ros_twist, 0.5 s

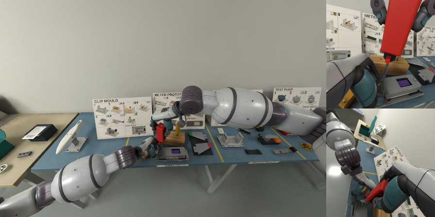R 516 -8 245, 2 1 -100, 48 88 2, 35, tips 26 29 153, 29 86 154, 5 84 154. L 520 -2 56, 2 -64 -76, -100 0 -3, 11, tips 24 -35 133, 26 -81 135, 9 -54 93. Base. Camera 134 -3 689, 79 -3 -61, -4 -100 0

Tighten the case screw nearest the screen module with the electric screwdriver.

right_twist: {linear: {x: 0.001, y: 0.010, z: -0.001}, angular: {x: 0.00, y: 0.01, z: -0.03}}
right_gripper: {position: 0.020}
right_thumb: {thumb_x: 0.000, thumb_y: 0.000, thumb_z: 0.000}
right_index: {index_x: 0.000, index_y: 0.000, index_z: 0.000}
right_middle: {middle_x: 0.000, middle_y: 0.000, middle_z: 0.000}
left_twist: {linear: {x: 0.000, y: 0.000, z: 0.000}, angular: {x: 0.00, y: 0.00, z: 0.00}}
left_gripper: {position: 0.011}
left_thumb: {thumb_x: 0.000, thumb_y: 0.000, thumb_z: 0.000}
left_index: {index_x: 0.000, index_y: 0.000, index_z: 0.000}
left_middle: {middle_x: 0.000, middle_y: 0.000, middle_z: 0.000}
cmd_vel: {linear: {x: 0.000, y: 0.000}, angular: {z: 0.000}}
